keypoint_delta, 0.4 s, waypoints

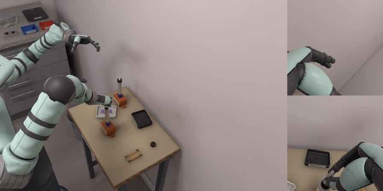R -137 880 833, 1 91 42, 100 0 -4, 0, tips 13 31 104, 14 48 105, 6 37 53. L -211 589 865, 26 4 -96, -97 3 -26, 81, tips 13 10 103, 18 -89 104, 3 -89 105. Base. Camera 1905, 3 70 72, 100 -5 0

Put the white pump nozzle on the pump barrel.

R499500501495500500504500500t501511496i502490496m500500501 L499500500500500500500499500 B500500500
